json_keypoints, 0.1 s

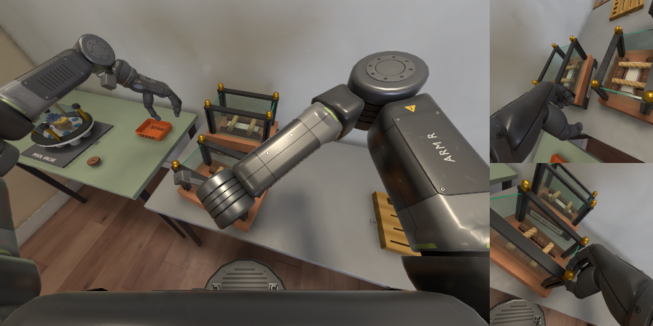R 293 7 215, 0 0 -100, 93 -36 0, 18, tips 10 31 124, 21 63 126, 4 63 125, -12 58 121, -28 59 109. L 564 270 290, -1 0 -100, -43 90 1, 46, tips 15 -16 124, 21 -77 126, 4 -77 125, -12 -78 122, -28 -79 109. Base. Head 0 51. Camera 71 3 649, 62 0 -79, 0 -100 0
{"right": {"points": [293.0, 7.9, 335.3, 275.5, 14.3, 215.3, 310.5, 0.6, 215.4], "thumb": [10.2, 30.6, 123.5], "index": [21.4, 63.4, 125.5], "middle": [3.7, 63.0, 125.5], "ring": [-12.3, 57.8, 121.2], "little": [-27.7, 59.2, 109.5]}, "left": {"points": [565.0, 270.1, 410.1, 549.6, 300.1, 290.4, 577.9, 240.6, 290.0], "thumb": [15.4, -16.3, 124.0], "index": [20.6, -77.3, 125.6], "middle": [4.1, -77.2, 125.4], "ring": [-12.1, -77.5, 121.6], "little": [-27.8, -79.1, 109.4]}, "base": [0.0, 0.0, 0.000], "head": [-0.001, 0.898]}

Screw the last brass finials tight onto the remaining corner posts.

{"right": {"points": [293.1, 7.2, 335.6, 283.0, 11.8, 215.6, 302.8, 1.6, 215.6], "thumb": [20.2, 56.6, 113.5], "index": [20.2, 47.4, 119.4], "middle": [4.1, 54.0, 121.4], "ring": [-12.4, 57.8, 121.3]}, "left": {"points": [565.0, 269.6, 410.4, 549.7, 299.8, 290.6, 578.0, 240.1, 290.2], "thumb": [15.6, -16.0, 124.0], "index": [20.6, -78.0, 125.5], "middle": [4.5, -77.2, 124.8], "ring": [-12.1, -77.6, 121.6], "little": [-27.7, -79.1, 109.3]}, "base": [0.1, -0.1, 0.000], "head": [0.000, 0.897]}
